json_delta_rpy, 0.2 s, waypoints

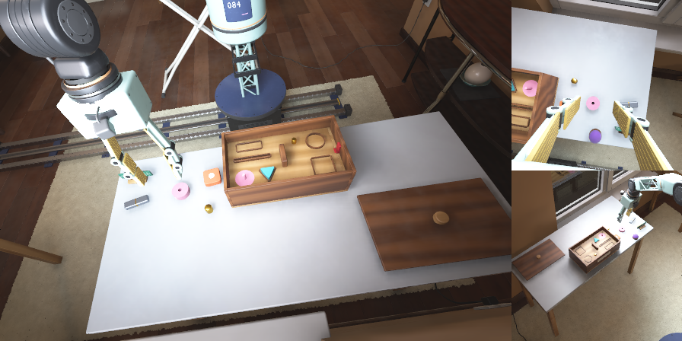R 1001 -278 878, 13 1 -99, 1 -100 -1, 83. Camera 1353 -27 1363, -54 -2 -84, 13 99 -10

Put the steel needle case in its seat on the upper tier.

{"arm": {"position": {"x": -1.4, "y": -55.9, "z": -14.0}, "rotation": {"roll": -0.3, "pitch": 3.1, "yaw": 6.0}}}
